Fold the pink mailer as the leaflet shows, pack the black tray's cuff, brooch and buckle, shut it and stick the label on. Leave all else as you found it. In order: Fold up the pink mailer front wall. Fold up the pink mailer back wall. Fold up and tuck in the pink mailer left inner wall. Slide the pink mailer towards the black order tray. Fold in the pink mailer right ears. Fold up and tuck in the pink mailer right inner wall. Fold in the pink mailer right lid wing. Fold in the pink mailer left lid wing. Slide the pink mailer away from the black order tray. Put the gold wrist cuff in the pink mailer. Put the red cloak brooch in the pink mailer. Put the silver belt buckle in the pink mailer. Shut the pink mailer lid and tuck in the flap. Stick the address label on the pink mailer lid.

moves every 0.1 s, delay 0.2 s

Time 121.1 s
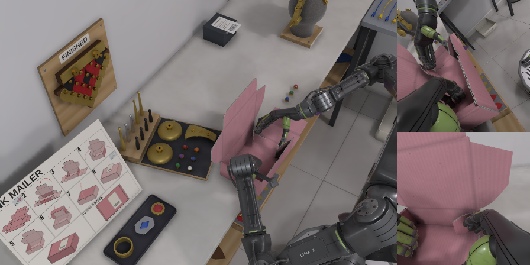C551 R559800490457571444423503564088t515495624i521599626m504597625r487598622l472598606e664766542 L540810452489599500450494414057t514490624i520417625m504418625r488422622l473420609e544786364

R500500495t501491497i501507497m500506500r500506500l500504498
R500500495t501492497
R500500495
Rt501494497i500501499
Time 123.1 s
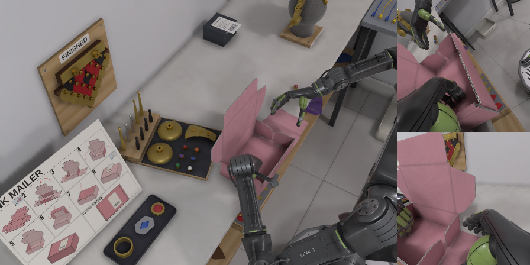C551 R576793508462573443410486542082t515499625i521596626m504596625r487597622l474594607e689747543 L540810452489599500450494414058t514490624i520417625m504418625r488422622l473420609e544786364

R507497505507490506500
R508497504506490506500
R510497505507487507500m500501500
R512496507509484509500
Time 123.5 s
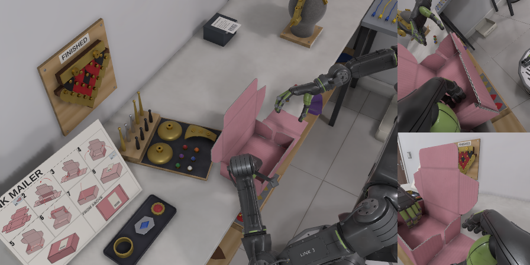C551 R580792511463575445407474526077t515502625i521594626m504595625r487597622l474594607e693746542 L540810452489599500450494414058t514490624i520417625m504418625r488422622l473420609e544786364

R513495508511483510500t500503500i500498500m500498500r500499500l499497501e508507495
R514497507511481511500t500506500i500490500m500489500r500489500l499494502e506506497
R516502507512479512500
R513505508512480513500t500506500i500496500m500495500r500496500
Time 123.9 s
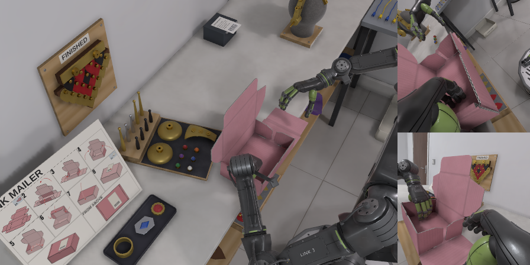C551 R586790514466578447409458497080t515500624i521594625m504595625r487596622l473591609e697748540 L540810452489599500450494414058t514490624i520417625m504418625r488422622l473420609e544786364

R511512506511481511500t500502500r500498500
R510515504510482510500t501514500i500494500m500497500
R510516504510483510500t500503500i500499500m500499500
R510516504511483510500t501515500i500492500m500495500
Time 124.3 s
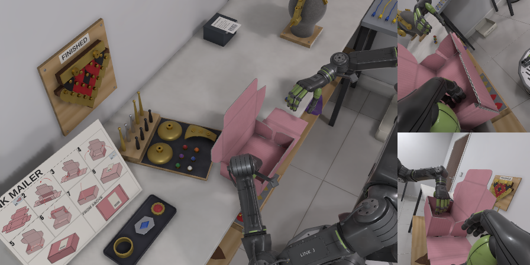C551 R592793517467580450422447468068t515505624i521588626m504587625r487588622l474584611e696750540 L540810452489599500450494414058t514490624i520417625m504418625r488422622l473420609e544786364

R510516504511483510500t500496500i500502500m499500500l500501500
R508524504508487508500i500501500m500501500
R504536502505491505500t499495500i500501500m500499500r500497500l499501499
R498530495503495502500l500498499
